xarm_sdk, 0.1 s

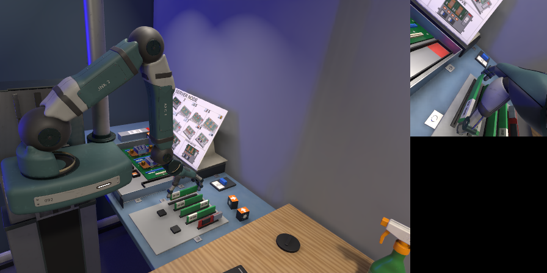R 49 447 897, -2 0 -100, 4 100 0, 96, tips 15 -22 117, 21 117 117, 4 109 121. Base. Camera 802 -87 1548, -71 58 -40, 60 80 9
arm.set_servo_cartesian([49.1, 447.4, 897.2, 179.8, -1.4, 177.4])
arm.set_gripper_position(850)
arm.move_thumb(14.9, -22.0, 117.4)
arm.move_index(21.5, 117.3, 117.4)
arm.move_middle(4.1, 109.4, 121.1)
base.move(0.0, 0.0, 0.0)

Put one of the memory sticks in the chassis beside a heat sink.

arm.set_servo_cartesian([49.1, 447.6, 925.5, 179.8, -1.3, 177.4])
arm.move_thumb(16.1, -11.0, 121.4)
arm.move_index(20.5, 101.3, 123.4)
arm.move_middle(4.0, 109.7, 121.5)
